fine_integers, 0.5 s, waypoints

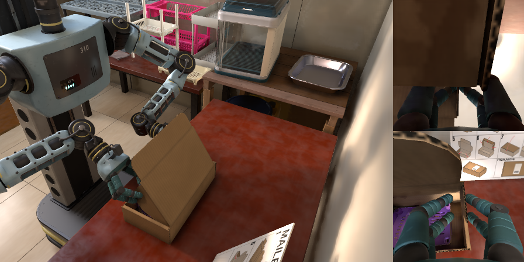R 479 -170 758, 85 -2 -52, -3 -100 -2, 18, tips 19 -17 131, 19 18 131, -19 22 130, -19 -16 131. L 491 97 723, 100 2 -7, -2 100 -2, 0, tips 19 6 130, 19 -6 130, -19 -7 131, -19 5 131. Base. Camera 845 -536 1352, -38 69 -61, 87 50 2
47917,-17049,75849,-27421,608,-15313,1815,1881,-1662,13077,1857,1773,13105,-1857,2222,13049,-1857,-1607,13115,49138,9705,72298,-289,16385,15,0,1875,592,12982,1857,-644,13025,-1857,-743,13056,-1857,487,13083,0,0,0

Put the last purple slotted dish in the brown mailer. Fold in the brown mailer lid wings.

45788,-17772,78104,-29538,-975,-10581,2021,1881,-1806,13076,1857,1841,13094,-1857,1827,13131,-1857,-1754,13112,49168,9697,72243,-289,16370,22,0,1878,-1581,11624,1857,2563,10698,-1857,2631,10482,-1857,-2934,10512,-4,-4,3
